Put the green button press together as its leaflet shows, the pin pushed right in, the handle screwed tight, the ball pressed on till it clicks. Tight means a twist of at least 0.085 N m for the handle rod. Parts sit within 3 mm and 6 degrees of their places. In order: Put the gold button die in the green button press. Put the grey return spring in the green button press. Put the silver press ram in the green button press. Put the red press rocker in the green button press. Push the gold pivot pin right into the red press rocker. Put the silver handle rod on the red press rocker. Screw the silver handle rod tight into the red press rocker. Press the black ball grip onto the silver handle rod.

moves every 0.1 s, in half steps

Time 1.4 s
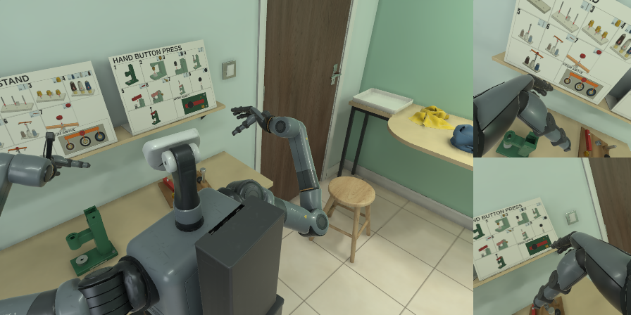C533 R498636523410541514501471596096t517487622i529606624m506607625r482607621e563693441 L370635447536555575593485466096t517513622i529394624m506393625r482393621e358656331

hold
R500498500 L500496500
R500490500e500490500 L500490500e500490500
R500480500e500480500 L500480500e501480498
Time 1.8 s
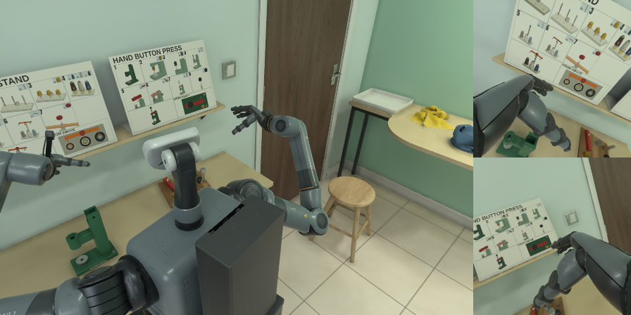C533 R498635523410541514501471596096t517487622i529606624m506607625r482607621e563692441 L370633447536555575593485466096t517513622i529394624m506393625r482393621e358655332

R500470500e498470499 L501470498e501470498
R500462500e498462499 L501462498e500462500
R500454500e502454501 L500454500e500456500
R500446500e505450504 L500448500e498452504
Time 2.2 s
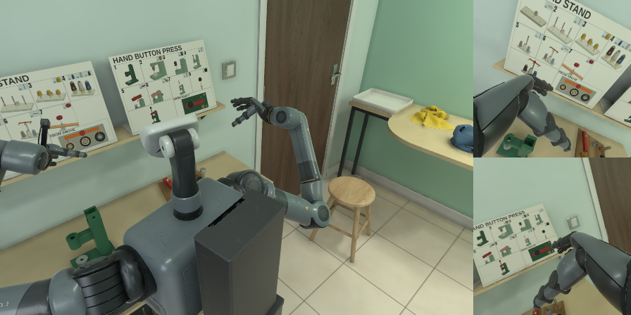C533 R498626523410541514501471596096t517487622i529606624m506607625r482607621e563684441 L370624447536555575593485466096t517513622i529394624m506393625r482393621e358647332

R500448500e502452505 L500450500e498452504
R501452498e501454503 L500452500e499454502
R501456498e500458500 L500456500e500456500
R500462500e499460497 L500460500e501460498
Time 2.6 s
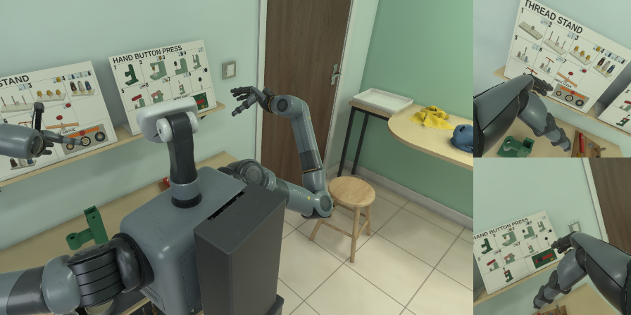C533 R498615523410541514501471596096t517487622i529606624m506607625r482607621e563674442 L370614447536555575593485466096t517513622i529394624m506393625r482393621e358637332

R500462500e499460497 L500460500e501460498
R500458500e500458500 L500458500e500458500
R500454500e501456503 L500456500e500458500
R500458500e500460500 L500458500e500460500
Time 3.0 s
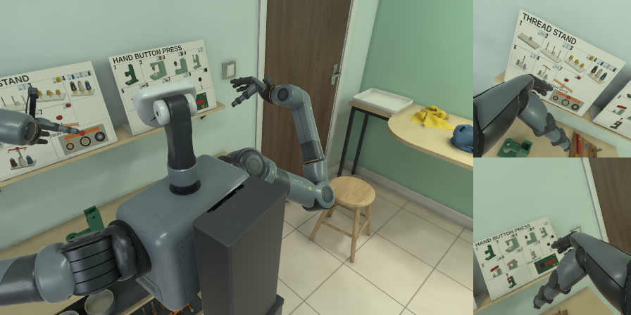C533 R498606523410541514501471596096t517487622i529606624m506607625r482607621e563664442 L370604447536555575593485466096t517513622i529394624m506393625r482393621e358628332

R500460500e500460500 L500458500e500460500
R500460500e498462499 L500460500e501460498
R500460500e499460497 L500460500e501458498
R500456500e500456500 L500456500e500458500
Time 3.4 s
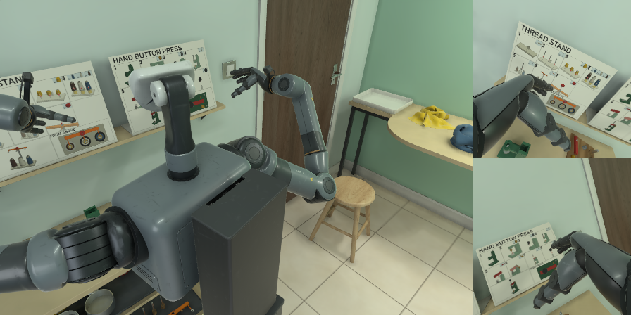C533 R498597523410541514501471596096t517487622i529606624m506607625r482607621e563656441 L370595447536555575593485466096t517513622i529394624m506393625r482393621e358619332

R501456498e500456500 L501456498e500458500
R501456498e500458500 L501458498e500458500
R500458500e500458500 L500458500e500458500
R498460499e500458500 L500458500e501458498
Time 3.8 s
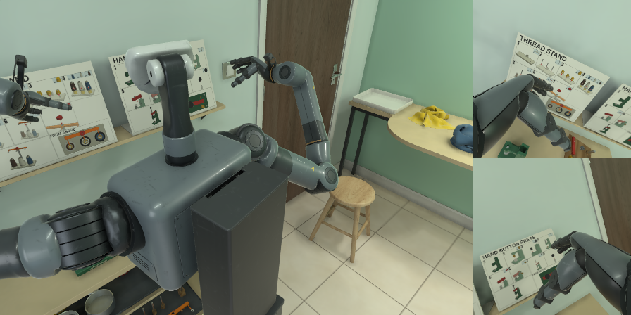C533 R498588523410541514501471596096t517487622i529606624m506607625r482607621e563646442 L370586447536555575593485466096t517513622i529394624m506393625r482393621e358610332

R500460500e501460498 L500460500e501460498
R500460500e500460500 L500460500e500460500
R500462500e498462499 L500462500e501462498
R500470500e496466494 L500470500e502464496
